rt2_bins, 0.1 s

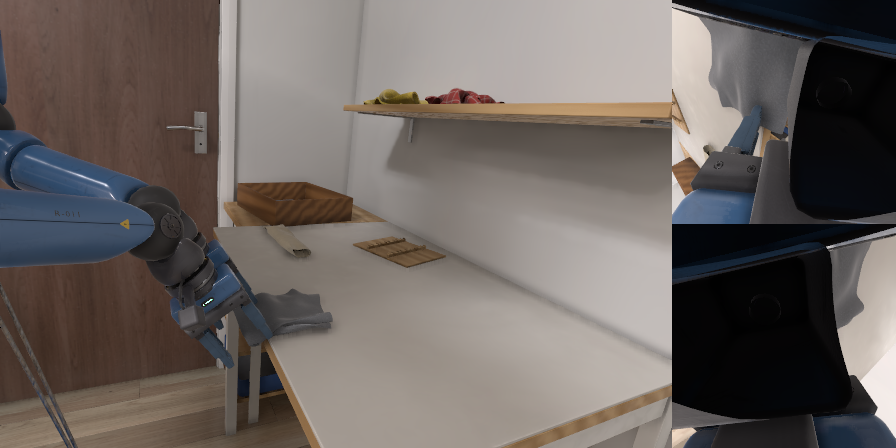R 438 -64 -5, 56 0 -83, 83 0 56, 59. L 443 49 -3, 56 1 -83, -83 -1 -56, 61. Base. Camera 307 -596 336, 44 86 -25, 90 -43 8

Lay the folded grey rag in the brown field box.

0 129 128 127 128 115 128 93 128 128 127 128 117 129 91 128 128 128
